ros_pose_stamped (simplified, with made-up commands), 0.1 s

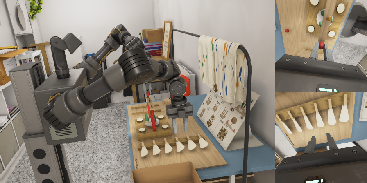R 568 -203 881, 0 0 -100, 100 0 0, 36. L 469 145 956, 0 -1 -100, -100 -1 0, 17. Base. Camera 349 -1137 1407, 5 95 -32, 99 -8 -11
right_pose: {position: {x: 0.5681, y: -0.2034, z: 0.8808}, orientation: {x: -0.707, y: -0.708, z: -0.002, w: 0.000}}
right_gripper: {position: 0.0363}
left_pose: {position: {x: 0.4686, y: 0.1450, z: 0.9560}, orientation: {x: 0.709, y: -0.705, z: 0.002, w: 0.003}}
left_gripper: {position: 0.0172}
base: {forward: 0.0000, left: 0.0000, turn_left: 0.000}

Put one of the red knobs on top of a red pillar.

left_pose: {position: {x: 0.4688, y: 0.1449, z: 0.9499}, orientation: {x: 0.709, y: -0.705, z: 0.002, w: 0.003}}
left_gripper: {position: 0.0084}
